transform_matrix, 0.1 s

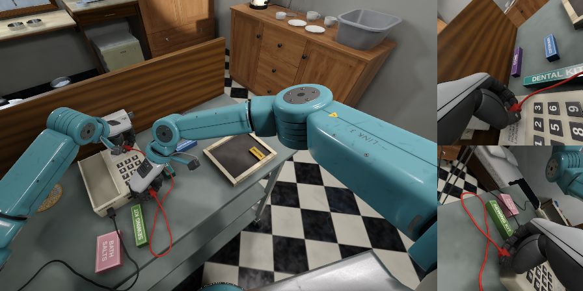R 432 101 32, 14 5 -99, -44 90 -2, 10, tips 16 34 124, 24 60 126, 7 59 126. L 599 166 63, 7 12 -99, -88 47 0, 11, tips 15 -33 124, 23 -59 124, 6 -58 125. Base. Camera 126 -20 553, 62 -16 -76, -26 -97 0
right matrix: -0.888 -0.440 0.136 0.432 -0.438 0.898 0.049 0.101 -0.143 -0.016 -0.990 0.032; gripper: 0.010; thumb: 0.016 0.034 0.124; index: 0.024 0.060 0.126; middle: 0.007 0.059 0.126
left matrix: -0.465 -0.882 0.070 0.599 -0.874 0.471 0.123 0.166 -0.141 -0.004 -0.990 0.063; gripper: 0.011; thumb: 0.015 -0.033 0.124; index: 0.023 -0.059 0.124; middle: 0.006 -0.058 0.125
base: 0.000 0.000 0.000

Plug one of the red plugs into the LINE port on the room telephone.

right matrix: -0.888 -0.440 0.136 0.437 -0.437 0.898 0.049 0.103 -0.143 -0.016 -0.990 0.032; gripper: 0.000; thumb: 0.017 0.054 0.116; index: 0.022 0.049 0.122; middle: 0.006 0.049 0.121
left matrix: -0.471 -0.881 0.054 0.595 -0.871 0.474 0.126 0.165 -0.137 0.013 -0.991 0.051; gripper: 0.000; thumb: 0.016 -0.053 0.117; index: 0.022 -0.051 0.122; middle: 0.006 -0.051 0.122
